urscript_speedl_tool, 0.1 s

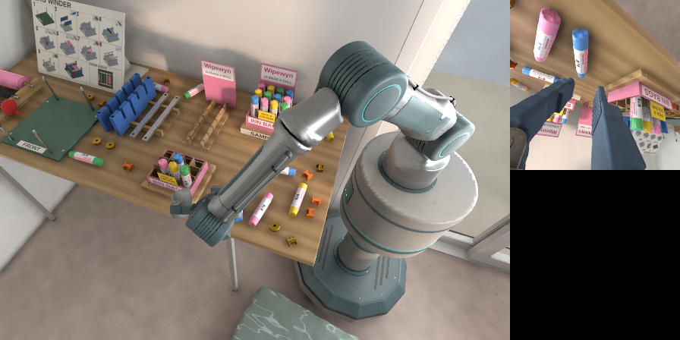R -75 735 457, 1 71 71, -100 -2 4, 35. Base. Camera 827, 2 80 59, 100 -2 0

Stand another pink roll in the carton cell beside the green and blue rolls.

speedl(in_tool([0.053, -0.174, 0.030, 0.75, -0.06, 0.62]), a=5)
rq_move(157)
set_base([0.000, 0.000, 0.00])
